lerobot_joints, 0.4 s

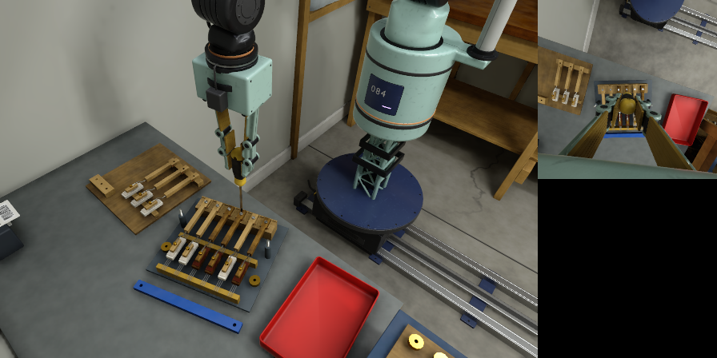R joints 1 39 102 0 39 169, 805 -15 234, 0 0 -100, -17 99 0, 31. Torso joints 148. Base. Camera 1207 422 785, -53 -46 -72, -66 75 1
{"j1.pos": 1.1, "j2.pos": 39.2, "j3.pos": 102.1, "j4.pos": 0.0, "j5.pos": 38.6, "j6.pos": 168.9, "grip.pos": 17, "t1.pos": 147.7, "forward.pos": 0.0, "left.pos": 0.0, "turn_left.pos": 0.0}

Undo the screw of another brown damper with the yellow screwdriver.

{"j1.pos": 1.2, "j2.pos": 39.7, "j3.pos": 102.6, "j4.pos": 0.0, "j5.pos": 37.6, "j6.pos": 167.6, "grip.pos": 12, "t1.pos": 147.7, "forward.pos": 0.0, "left.pos": 0.2, "turn_left.pos": 0.0}
